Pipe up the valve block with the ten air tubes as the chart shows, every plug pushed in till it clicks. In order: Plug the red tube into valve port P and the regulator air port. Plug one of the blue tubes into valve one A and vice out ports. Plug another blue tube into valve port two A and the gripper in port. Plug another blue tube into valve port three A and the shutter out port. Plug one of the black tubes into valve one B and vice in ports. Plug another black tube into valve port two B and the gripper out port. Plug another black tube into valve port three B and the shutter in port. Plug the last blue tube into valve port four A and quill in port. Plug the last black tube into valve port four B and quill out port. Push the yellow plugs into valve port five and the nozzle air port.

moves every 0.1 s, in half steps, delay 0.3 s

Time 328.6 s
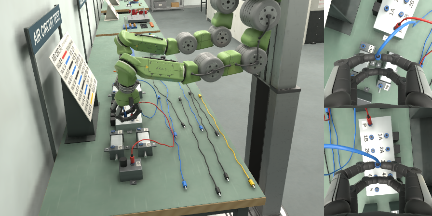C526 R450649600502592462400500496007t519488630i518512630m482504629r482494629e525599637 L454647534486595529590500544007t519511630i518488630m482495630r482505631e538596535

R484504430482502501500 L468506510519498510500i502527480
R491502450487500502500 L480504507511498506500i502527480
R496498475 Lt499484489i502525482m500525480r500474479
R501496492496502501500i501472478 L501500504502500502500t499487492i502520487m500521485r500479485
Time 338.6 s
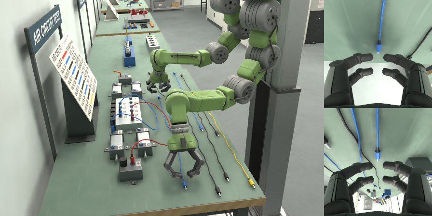C526 R487666649493585551401501486020t518482630i518518631m482518631r482482631e564615642 L510666458507586449599500514020t518518630i518482631m482482631r482518631e568621534

R503512496532502504500 L503512505466502496500
R501516496528502503500 L501516504468504498500
R500520498520502504500 L501520504478502498500
R502520498t500503500i500497500m500497500r500503500 L501520504490502500500t500497500i500503500m500503500r500497500
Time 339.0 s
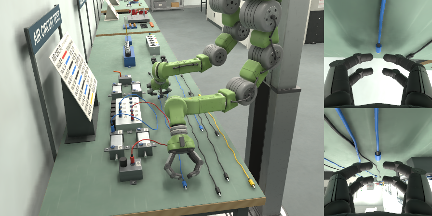C526 R488668649491569572401500488020t518482630i518518631m482518631r482482631e561617639 L510668459508570429599500512020t518518630i518482631m482482631r482518631e573625540

R504516501502500500500t500505500i500495500m500495500r500505500 L502516502t500495500i500505500m500505500r500495500
R504510501i500495500m500495500r500505500 L504510503t500495500i500505500m500505500r500495500
R502506500t500504500i500495500m500495500r500505500 Lt500496500i500505500m500505500r500495500
Ri500495500m500495500r500505500 Lt500497500i500505500m500505500r500495500
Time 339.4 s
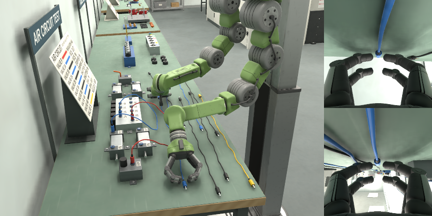C526 R487672648491557581401500489018t518483630i518517631m482517631r482483631e558619636 L510672459508558419599500510019t518517630i518483631m482482631r482517631e575627542

Rt500498500i500500499m500495500r500505500 L502502500t500502500i500500499m500505500r500495500
Rm500495500r500505500 Lm500505500r500495500
Ri500501500m500495500r500505500 Lm500505500r500495500
Rm500495500r500505500 Lt500496499i500506498m500505497r500495497
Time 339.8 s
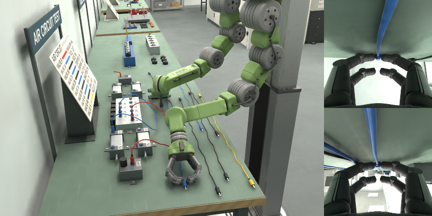C526 R488673648491557582401500489010t518487631i518513631m482512631r482488631e557619636 L510673459507557418600501510011t518513631i518486631m482488631r482512631e575628542

Rm500494500r500506500 Lt500489494i500516491m500514489r500486489
Rm500494499r500506499 Lt500483489i500524483m500522481r500478481
Rt501509496i500490495m500488491r500512491 Lt500482488i500525481m500523480r500477480
R502500502t501516492i500480488m500478482r500522482 Lt500483489i500525483m500522483r500478483
